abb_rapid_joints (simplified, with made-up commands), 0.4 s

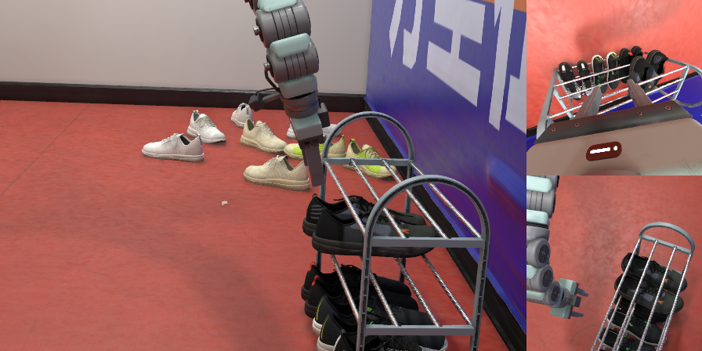R joints 33 25 17 -5 30 -26 -88, 474 -392 461, 22 39 -89, -18 92 36, 57. Torso joints 34. Camera 343 -2039 891, 2 97 -26, 100 -1 4
MoveAbsJ [33.4,24.8,17.4,-4.8,30.1,-26.0,-88.2], v10, fine, tool0;
g_MoveTo 57.1;
Set_torso [33.6];

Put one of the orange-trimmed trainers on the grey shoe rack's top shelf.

MoveAbsJ [51.4,18.6,10.2,1.4,43.7,-28.7,-99.8], v200, fine, tool0;
g_MoveTo 25.6;
